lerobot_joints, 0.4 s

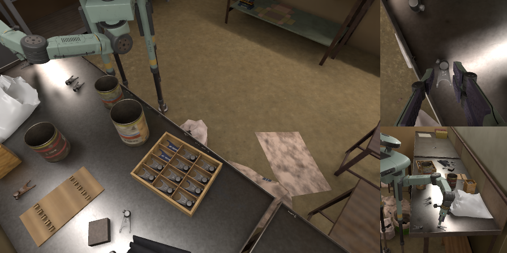R joints 57 103 84 77 70 102 113, 149 -552 74, -5 14 -99, 94 35 0, 33. Torso joints 609. Base. Camera 1266 256 840, -57 6 -82, 11 99 -1
{"j1.pos": 56.8, "j2.pos": 103.3, "j3.pos": 83.8, "j4.pos": 76.7, "j5.pos": 70.5, "j6.pos": 102.5, "j7.pos": 112.9, "grip.pos": 28, "t1.pos": 609.1, "forward.pos": 0.0, "left.pos": 0.0, "turn_left.pos": 0.0}

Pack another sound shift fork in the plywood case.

{"j1.pos": 56.4, "j2.pos": 102.2, "j3.pos": 84.5, "j4.pos": 77.8, "j5.pos": 71.3, "j6.pos": 101.4, "j7.pos": 112.8, "grip.pos": 24, "t1.pos": 609.1, "forward.pos": 0.0, "left.pos": 0.0, "turn_left.pos": 0.0}
